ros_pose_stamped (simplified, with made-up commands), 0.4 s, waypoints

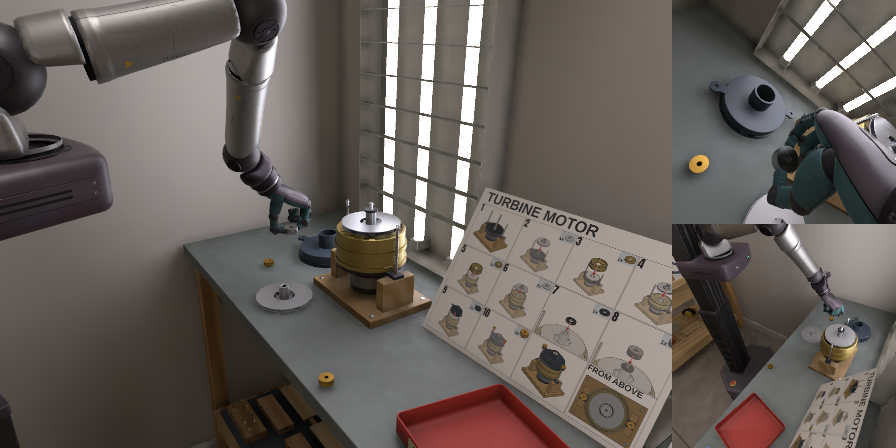R 609 33 111, 0 0 -100, 94 -34 0, 16, tips 17 25 107, 17 67 108, 6 45 62, -10 42 56, -22 42 51. Base. Camera -192 -754 572, 72 59 -37, 63 -78 -1
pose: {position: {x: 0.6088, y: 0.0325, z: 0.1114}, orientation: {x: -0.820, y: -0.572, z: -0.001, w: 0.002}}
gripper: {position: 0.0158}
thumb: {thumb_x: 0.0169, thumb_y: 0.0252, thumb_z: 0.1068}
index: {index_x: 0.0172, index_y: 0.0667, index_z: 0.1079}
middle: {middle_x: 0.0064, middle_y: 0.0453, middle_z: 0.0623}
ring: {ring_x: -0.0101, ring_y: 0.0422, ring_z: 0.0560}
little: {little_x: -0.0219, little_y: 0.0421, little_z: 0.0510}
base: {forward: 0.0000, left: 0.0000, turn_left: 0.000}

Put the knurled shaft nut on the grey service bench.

pose: {position: {x: 0.6036, y: 0.0571, z: 0.0136}, orientation: {x: -0.817, y: -0.577, z: -0.003, w: 0.002}}
gripper: {position: 0.0004}
thumb: {thumb_x: 0.0168, thumb_y: 0.0307, thumb_z: 0.1044}
index: {index_x: 0.0183, index_y: 0.0585, index_z: 0.1046}
middle: {middle_x: 0.0064, middle_y: 0.0449, middle_z: 0.0625}
ring: {ring_x: -0.0106, ring_y: 0.0418, ring_z: 0.0566}
little: {little_x: -0.0211, little_y: 0.0408, little_z: 0.0520}
base: {forward: -0.0003, left: 0.0002, turn_left: 0.000}
